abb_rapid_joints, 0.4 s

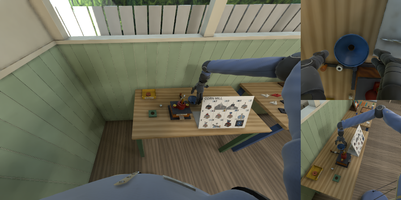R joints 93 35 -122 72 -61 11 -60, 904 -375 857, 0 1 -100, -99 -16 0, 131, tips 0 -77 177, 15 76 178, -15 76 178. Torso joints 798. Base. Camera 138 2 1612, 67 8 -74, 11 -99 0
MoveAbsJ [93.2,35.3,-122.1,72.1,-61.3,11.3,-60.4], vmax, fine, tool0;
g_MoveTo 130.6;
Set_thumb [0.0,-77.3,176.9];
Set_index [15.2,75.9,177.9];
Set_middle [-15.2,75.6,178.1];
Set_torso [797.7];
Set_base [0.0,0.0,0.0];

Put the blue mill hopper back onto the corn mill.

MoveAbsJ [92.4,35.2,-122.2,71.7,-60.7,10.9,-60.5], vmax, fine, tool0;
g_MoveTo 120.6;
Set_thumb [0.0,-70.8,176.9];
Set_index [15.2,70.9,177.9];
Set_middle [-15.2,71.1,178.1];
Set_base [-0.1,-0.1,0.0];
